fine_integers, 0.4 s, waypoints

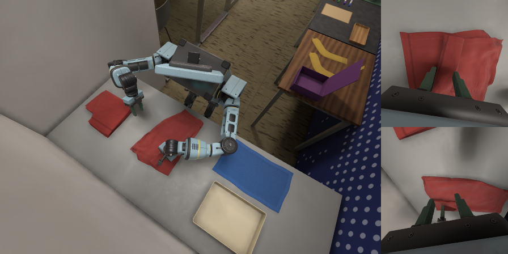R 499 -157 1000, 24 27 -93, -97 -2 -26, 48. L 596 96 837, 10 -27 -96, -20 -95 25, 41. Base. Camera 778 369 1907, -37 -21 -90, -56 83 4
49903,-15679,100030,-20108,19073,107,4840,59555,9612,83684,28594,-2652,1828,4052,0,0,0

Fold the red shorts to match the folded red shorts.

49881,-15667,100044,-20108,19073,107,4840,59704,9916,80170,28597,-2648,1819,4052,0,1,0
